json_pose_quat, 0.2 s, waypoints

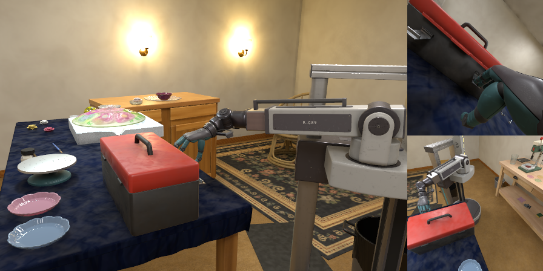R 76 -644 77, 29 -29 -91, 64 -65 41, 75, tips 15 3 122, 21 92 122, 4 93 123, -12 93 120, -28 93 103. Camera 1121 -271 467, -93 -27 -26, -28 96 1
{"arm": {"position": [0.076, -0.644, 0.077], "rotation": [0.194, 0.904, 0.373, 0.078], "gripper": 0.075, "thumb": [0.015, 0.003, 0.122], "index": [0.021, 0.092, 0.122], "middle": [0.004, 0.093, 0.123], "ring": [-0.012, 0.093, 0.120], "little": [-0.028, 0.093, 0.103]}}

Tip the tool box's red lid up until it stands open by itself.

{"arm": {"position": [0.081, -0.641, 0.095], "rotation": [0.232, 0.890, 0.379, 0.097], "gripper": 0.089, "thumb": [0.015, -0.006, 0.122], "index": [0.021, 0.101, 0.121], "middle": [0.004, 0.101, 0.123], "ring": [-0.012, 0.102, 0.120], "little": [-0.028, 0.099, 0.099]}}
